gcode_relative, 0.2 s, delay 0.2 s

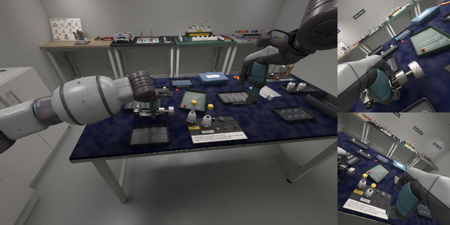R 645 -278 257, 0 0 -100, 100 -9 0, 37, tips 22 18 153, 21 97 155, 9 55 93. L 787 64 48, 1 0 -100, -100 -3 -1, 35, tips 22 -31 153, 30 -86 155, 6 -87 154. Base. Head -1 40. Camera 259 -2 495, 76 -2 -65, -2 -100 0

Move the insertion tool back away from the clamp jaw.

T1 G91 G1 X0.0 Y0.0 Z0.0 A0.0 B0.0 C0.0 S37.2
T2 G91 G1 X0.0 Y0.0 Z0.0 A0.0 B0.0 C0.0 S19.7
